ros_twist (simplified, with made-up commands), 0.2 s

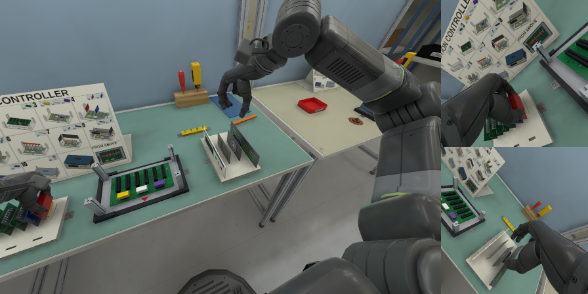R 442 -219 271, 0 0 -100, 94 34 0, 46, tips 15 16 124, 24 77 125, 6 78 125, -10 40 66, -21 40 60. L 479 336 72, 0 15 -99, -100 -1 0, 20, tips 15 -23 124, 14 -72 125, 6 -44 65, -10 -41 58, -21 -41 53. Base. Camera 98 -32 504, 65 -29 -70, -38 -92 2

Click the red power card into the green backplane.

right_twist: {linear: {x: 0.000, y: 0.000, z: 0.000}, angular: {x: 0.00, y: 0.00, z: 0.00}}
right_gripper: {position: 0.046}
right_thumb: {thumb_x: 0.000, thumb_y: 0.000, thumb_z: 0.000}
right_index: {index_x: 0.000, index_y: 0.000, index_z: 0.000}
right_middle: {middle_x: 0.000, middle_y: 0.000, middle_z: 0.000}
right_ring: {ring_x: 0.000, ring_y: 0.000, ring_z: 0.000}
right_little: {little_x: 0.000, little_y: 0.000, little_z: 0.000}
left_twist: {linear: {x: 0.001, y: -0.004, z: 0.045}, angular: {x: 0.00, y: 0.00, z: 0.00}}
left_gripper: {position: 0.005}
left_thumb: {thumb_x: 0.000, thumb_y: 0.000, thumb_z: 0.000}
left_index: {index_x: 0.000, index_y: 0.000, index_z: 0.000}
left_middle: {middle_x: 0.000, middle_y: -0.005, middle_z: -0.008}
left_ring: {ring_x: 0.000, ring_y: 0.000, ring_z: 0.000}
left_little: {little_x: -0.002, little_y: -0.005, little_z: -0.009}
cmd_vel: {linear: {x: 0.000, y: 0.000}, angular: {z: 0.00}}
